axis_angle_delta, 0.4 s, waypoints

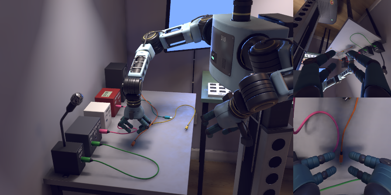R 430 -115 48, -1 -1 -100, -93 37 0, 25, tips 19 -21 109, 19 21 109, -19 20 109, -19 -20 109. L 248 313 294, 11 -66 -74, 99 17 0, 31, tips 19 24 131, 19 -23 131, -19 -23 131, -19 24 131. Base. Camera 556 1006 717, -14 -90 -41, -99 17 -2

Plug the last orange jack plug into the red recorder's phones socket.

right position: 0.0 -0.1 -0.5; rotation: 0.44 -0.81 -0.38 0.4; gripper: 2.5; thumb: 0.0 -0.1 0.0; index: 0.0 0.0 0.0; middle: 0.0 0.0 0.0; ring: 0.0 0.0 0.1
left position: 0.0 0.0 0.0; rotation: 0.07 -0.99 -0.09 0.1; gripper: 3.1; thumb: 0.0 0.0 0.0; index: 0.0 -0.1 0.0; middle: 0.0 -0.1 0.0; ring: 0.0 0.1 0.0
base: 0.0 0.0 0.0
